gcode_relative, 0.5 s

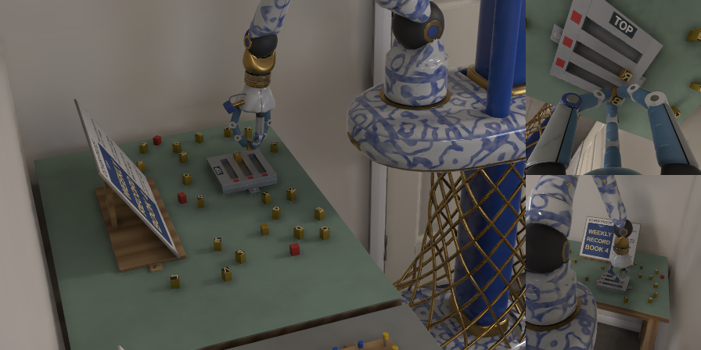R 415 -124 63, 13 -2 -99, -1 -100 2, 13, tips 0 -12 145, 15 6 146, -14 5 146. Base. Camera 915 1582 990, -25 -83 -50, -95 32 -5

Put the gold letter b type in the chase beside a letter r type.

G91 G1 X0.2 Y-2.2 Z-15.9 A-0.1 B-0.5 C0.5 S0.0
